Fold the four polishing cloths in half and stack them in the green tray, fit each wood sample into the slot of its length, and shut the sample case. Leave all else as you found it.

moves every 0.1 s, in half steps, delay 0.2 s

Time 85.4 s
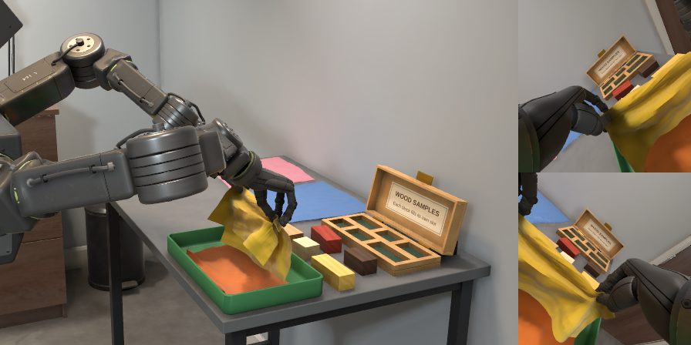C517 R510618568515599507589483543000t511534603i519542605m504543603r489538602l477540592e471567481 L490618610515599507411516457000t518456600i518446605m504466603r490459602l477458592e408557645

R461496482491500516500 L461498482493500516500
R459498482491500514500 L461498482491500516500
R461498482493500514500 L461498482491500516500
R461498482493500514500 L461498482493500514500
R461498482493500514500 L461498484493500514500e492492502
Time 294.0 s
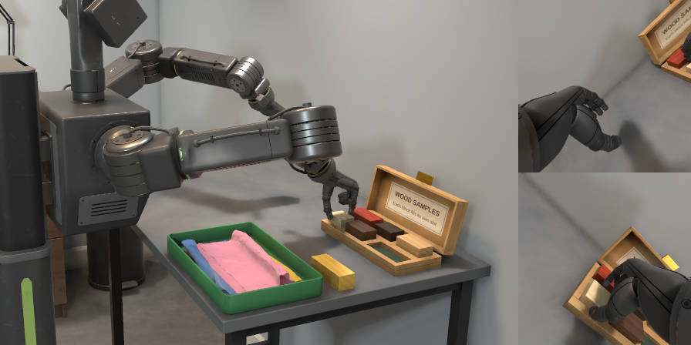C517 R549639640508600503589491545026t513512604i512565605m505536558r492534551l482533546e524574555 L517614688500600500410500456047t513490604i518431605m503431605r489431602l476429592e429568716

Rr500500502l500500502
hold
hold
R498494492t499497500i500504500
R497490484
R494484470t500497500
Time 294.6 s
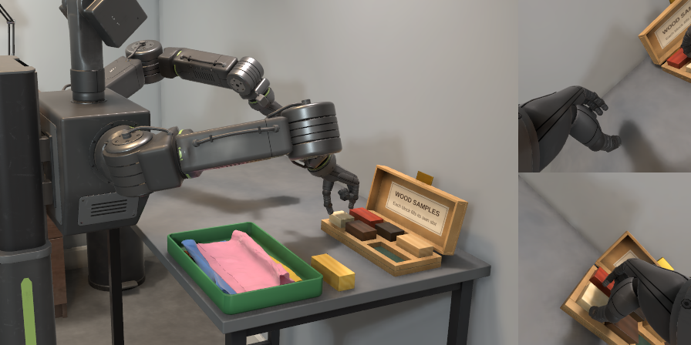C517 R549637641508600503589491545026t513512604i512565605m505536562r492534555l482533550e524573555 L517614688500600500410500456047t513490604i518431605m503431605r489431602l476429592e429568716

R492482456
R489482439
R488488427
R486494419 L498498498
R486498415
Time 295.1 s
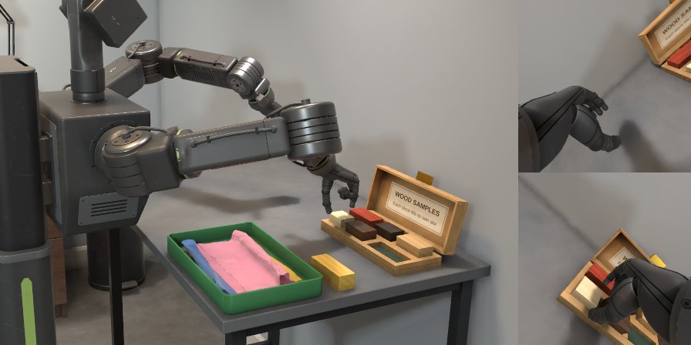C517 R548634635508600504589491546031t513510604i512569605m505536562r492534555l482533550e523572549 L517614688500600500410500456047t513490604i518431605m503431605r489431602l476429592e429568716

R486500413
R484500413498498502500
R484500413e472508416
R484502413e468510416
R484502413500500502500e464516418
